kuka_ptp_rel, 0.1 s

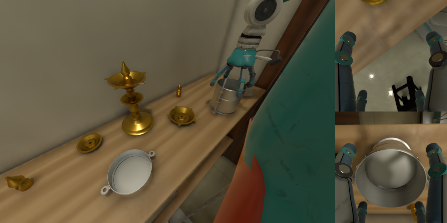R joints 33 115 -78 126 84 -42 -13, 215 -527 117, -1 -1 -100, 79 61 -1, 126, tips 0 -72 123, 73 0 123, 0 72 123, -73 0 123. L joints 20 98 -38 142 -99 71 -35, 251 382 168, -1 0 -100, 0 -100 0, 126, tips 0 73 123, 73 0 123, 0 -73 123, -73 0 123. Torso joints 501. Base. Head -48 41. Camera 132 -63 323, 50 -56 -66, -74 -67 0

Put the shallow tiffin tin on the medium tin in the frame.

R: PTP_REL {A1 1.35, A2 2.64, A3 1.43, A4 1.39, A5 3.29, A6 -1.90, A7 -1.81}
